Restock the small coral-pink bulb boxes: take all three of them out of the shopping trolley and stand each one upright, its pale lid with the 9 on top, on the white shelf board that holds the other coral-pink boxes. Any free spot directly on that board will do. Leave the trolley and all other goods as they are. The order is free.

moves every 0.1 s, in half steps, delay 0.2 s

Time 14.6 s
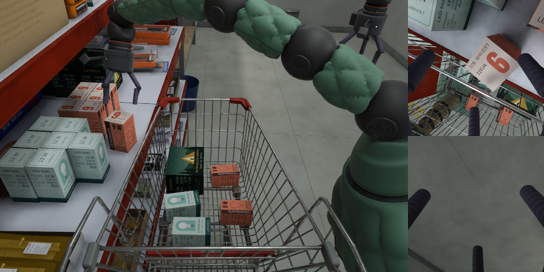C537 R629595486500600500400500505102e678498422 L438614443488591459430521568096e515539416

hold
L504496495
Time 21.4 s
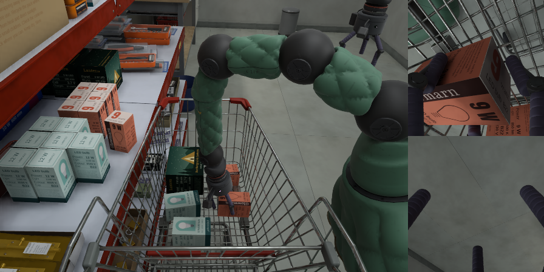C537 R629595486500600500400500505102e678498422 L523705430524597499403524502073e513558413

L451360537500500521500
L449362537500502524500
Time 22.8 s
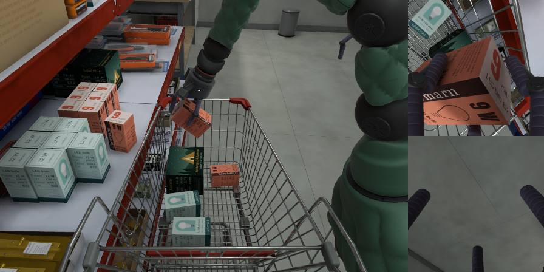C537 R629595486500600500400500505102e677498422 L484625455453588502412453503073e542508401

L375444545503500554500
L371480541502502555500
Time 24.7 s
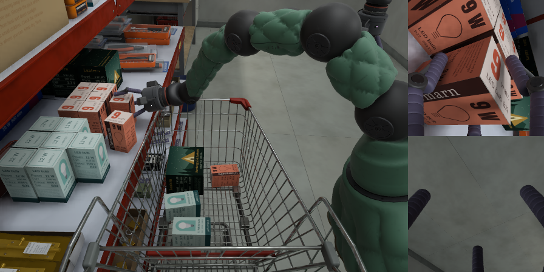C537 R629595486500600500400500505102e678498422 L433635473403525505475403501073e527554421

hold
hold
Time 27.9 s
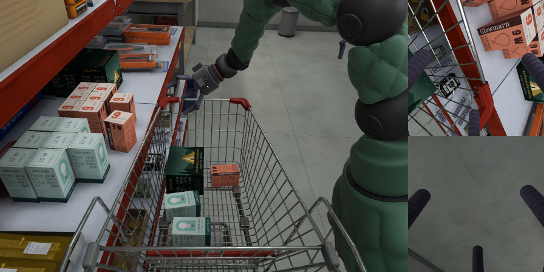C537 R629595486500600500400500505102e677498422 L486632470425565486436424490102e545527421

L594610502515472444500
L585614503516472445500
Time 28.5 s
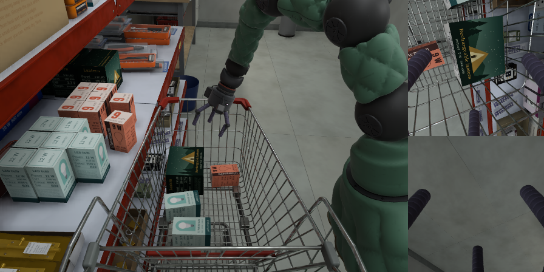C537 R629595486500600500400500505102e678498422 L510661471470594482414466463102e540537428

L551626497523476462500
L541620496522478466500
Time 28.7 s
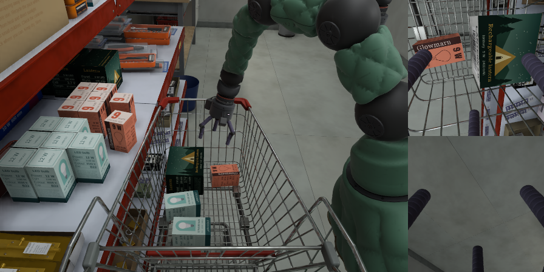C537 R629595486500600500400500505102e678498422 L515670471482597485413478456102e538540429

L531606495518482473500
L521588497514486481500
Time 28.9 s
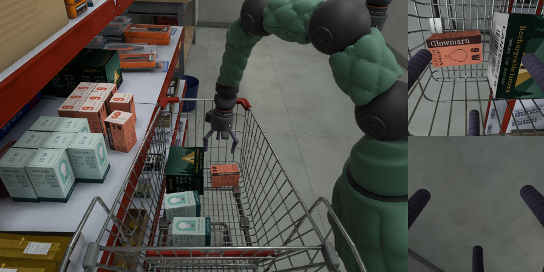C537 R629595486500600500400500505102e678498422 L521684471498600492415495447102e533551430

L514556496509492489500
hold
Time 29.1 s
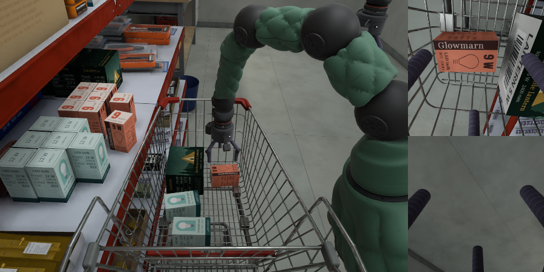C537 R629595486500600500400500505102e678498422 L523694471507600498418504442102e531558430

hold
L501498498
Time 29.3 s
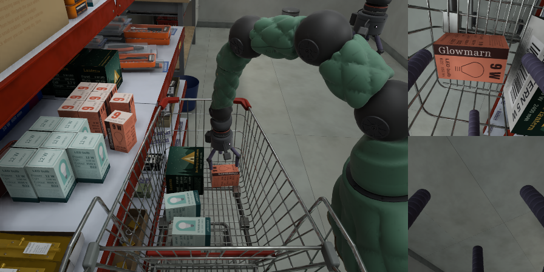C537 R629595486500600500400500505102e678498422 L524699470510600500420508441102e530561431

hold
L501500498
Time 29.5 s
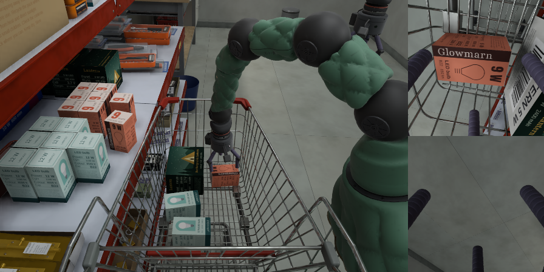C537 R629595486500600500400500505102e678498422 L524699470510600501420508440102e530561431

L504514498501500498500
L507534498
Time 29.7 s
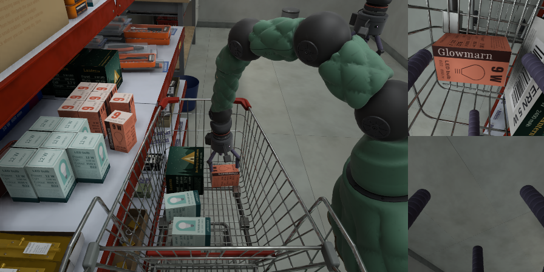C537 R629595486500600500400500505102e678498422 L524700470510600501420508440102e530561431

L507554498
L508566499
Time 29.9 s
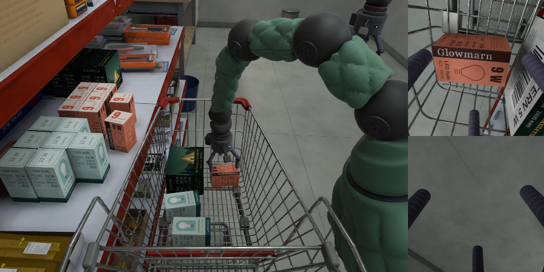C537 R629595486500600500400500505102e678498422 L524701471510599501420509440102e529564431

L508564499
L508558499
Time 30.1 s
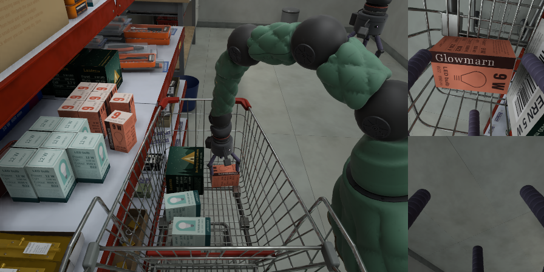C537 R629595486500600500400500505102e678498422 L525707471511599501420509441102e529569432

L506548500
L504538498
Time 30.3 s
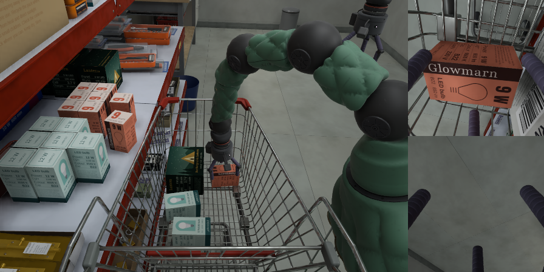C537 R629595486500600500400500505102e678498422 L525712471511599501420509441102e530572432

L504522498
hold
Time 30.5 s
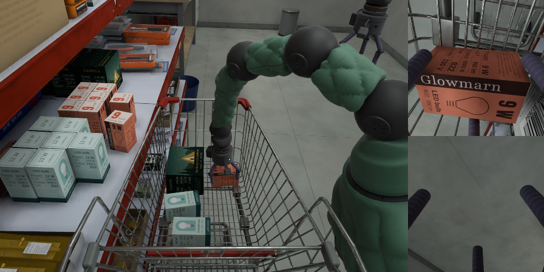C537 R629595486500600500400500505102e678498422 L526717471511599501420509440102e530579433

hold
L503496497500500500483
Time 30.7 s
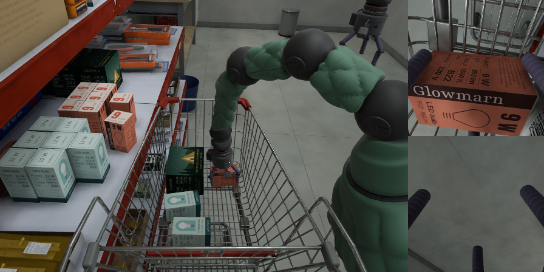C537 R629595486500600500400500505102e678498422 L526719471511599501420509440102e530580433

hold
hold
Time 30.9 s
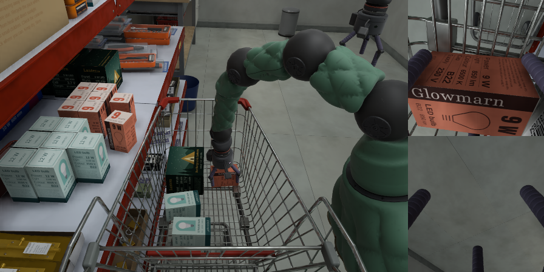C537 R629595486500600500400500505102e678498422 L526720471511599501420509440102e530580433

hold
hold
hold
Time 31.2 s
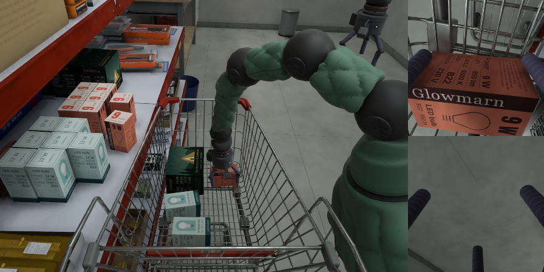C537 R629595486500600500400500505102e678498422 L526720471511599501420509440098e530580433

hold
hold
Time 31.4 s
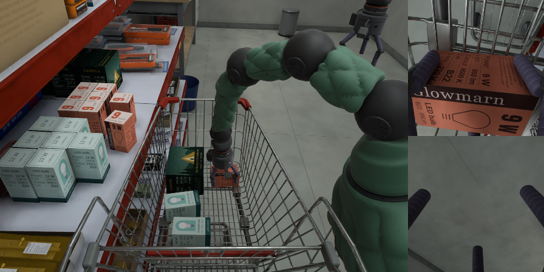C537 R629595486500600500400500505102e678498422 L526720471511599501420509440087e530580433

L501496498500500500497
hold
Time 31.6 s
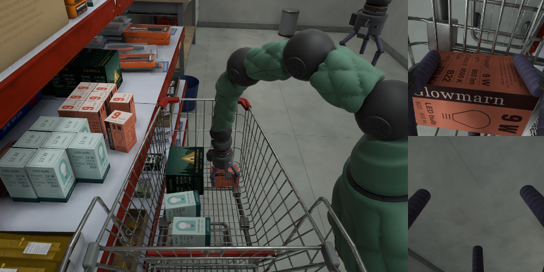C537 R629595486500600500400500505102e678498422 L526720471511599501420509440087e530580433

hold
hold
L501498498
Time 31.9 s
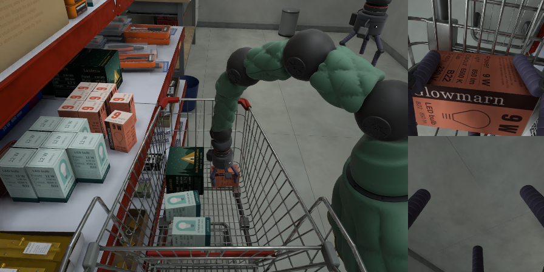C537 R629595486500600500400500505102e678498422 L526720471511599501420509440087e530580433

L500498500
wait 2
L501472498
L500444497
L498406496
